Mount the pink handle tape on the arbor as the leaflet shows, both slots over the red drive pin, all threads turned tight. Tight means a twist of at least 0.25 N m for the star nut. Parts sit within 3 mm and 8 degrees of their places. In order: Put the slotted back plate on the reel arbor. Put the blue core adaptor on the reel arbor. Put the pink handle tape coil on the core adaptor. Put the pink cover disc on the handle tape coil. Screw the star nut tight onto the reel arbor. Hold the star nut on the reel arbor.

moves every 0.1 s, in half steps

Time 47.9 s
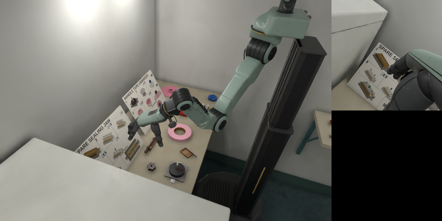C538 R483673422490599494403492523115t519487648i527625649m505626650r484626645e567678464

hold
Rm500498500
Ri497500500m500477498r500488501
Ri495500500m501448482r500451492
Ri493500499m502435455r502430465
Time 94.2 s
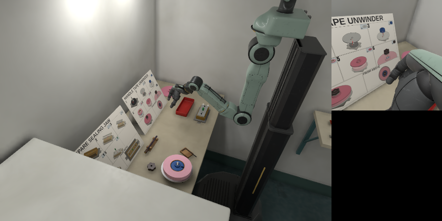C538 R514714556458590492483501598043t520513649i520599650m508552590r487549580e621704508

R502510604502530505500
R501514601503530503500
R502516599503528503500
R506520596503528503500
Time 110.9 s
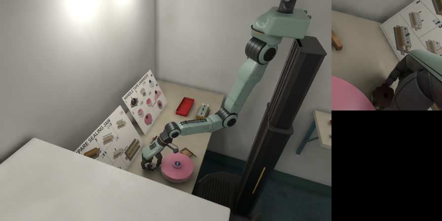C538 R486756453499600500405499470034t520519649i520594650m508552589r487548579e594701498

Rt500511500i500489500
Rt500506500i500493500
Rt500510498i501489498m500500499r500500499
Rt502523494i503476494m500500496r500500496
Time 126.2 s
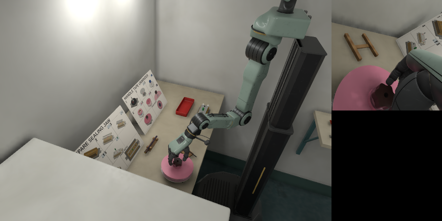C538 R523737447500600500408500460039t520517649i519596650m508552589r487548580e618704508

R499500502500474500500t500501500i501498500
R500500500500448500500t500503500i501496500
R498498499498444499500t500501500i500499500
R498498499498466499500
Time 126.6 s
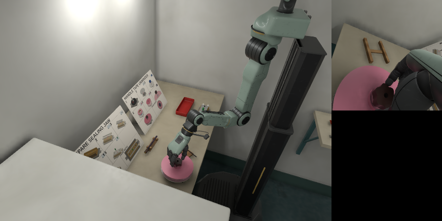C538 R523737446500600500426500433036t519518649i520594650m508552589r487548580e617704507

R499500502500488500500
hold
Rt500501500i500498500
Rt500505500i500494500
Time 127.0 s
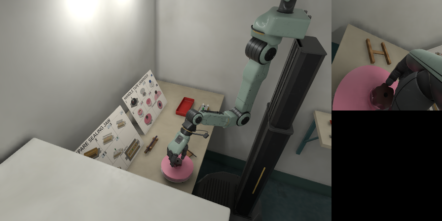C538 R523737447500600500428500431036t519518649i519594650m508552589r487548580e616704507

Rt500508500i500491500
Rt500510500i501489500
Rt500510500i501500500
Rt501510498i502488497m500500499r500500499
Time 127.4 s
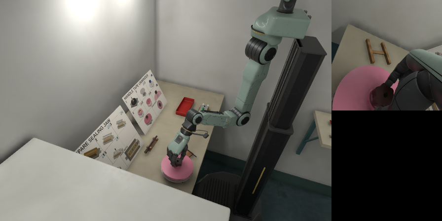C538 R523737447500600500428500431028t519524649i520590651m508552589r487548580e616704507

Rt502523494i504474493m500500496r500500496
Rt503533490i505463489
Rm500500496r500500496
Rt503535490i505464489m500500496r500500497
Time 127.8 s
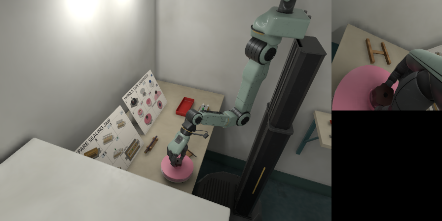C538 R523737447500600500428500431026t519524648i519587650m508552585r487548575e616704507

Rm500500496r500500497
Rm500500496r500500497
Rt504534490i506464489m500500496r500501497
R501500498500504500500
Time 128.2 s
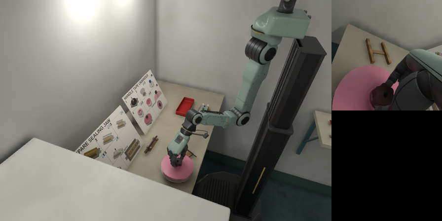C538 R523737447500600500427500431026t519525649i519587650m508553579r487549571e616704507

R501500498500520500500m500500497r500501497
R502500501500536500500
R502500501500544500500t506535490i506465489m500501498r500501498
R500500500500546500500
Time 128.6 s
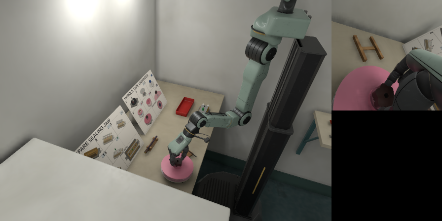C538 R523737446500600500412500453026t512525648i522587650m508553577r487550569e618704507

R499500502500548500500t511535490m500501499r500502499
R501500503500548500500t514535490
R502500501502548501500
R500498500502546501500t517534490
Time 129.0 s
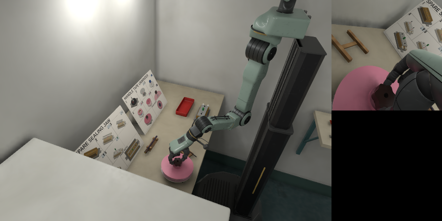C538 R523737446500600500401500486025t511526648i523586650m508554576r487552568e618704507

R500498500502534501500
R502498501501524498500t519535490
R500500500500500500500
Rt520535490
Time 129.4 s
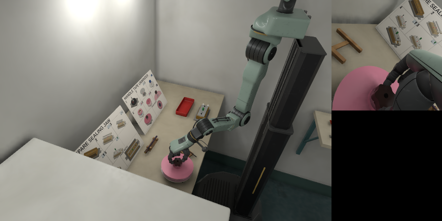C538 R523737447499600500400499493025t513525648i523586650m508554576r487552568e617704506

R502500501500498500500
R500500500t519535489
hold
Rt516532492i502468490
Rt508515498i500486497
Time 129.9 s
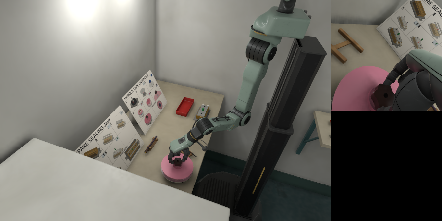C538 R523737447499600500400499492026t514525648i523586650m508554576r487552568e617704506

Rt499500500i500499500
Rt500499500i500501500
hold
Rt501500500i500501500
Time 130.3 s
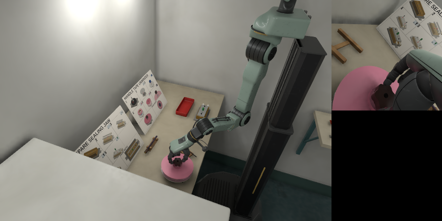C538 R523737447499600500400499493029t513523648i523588650m508554576r487552568e617704506

Rt501499500i500501500
Rt502494500i500505500m500499502r500499502
Rt505494500i498507500m500499507r500498506
Rt505497500i497505499r500497508
Ri497501499m500500507r500498508
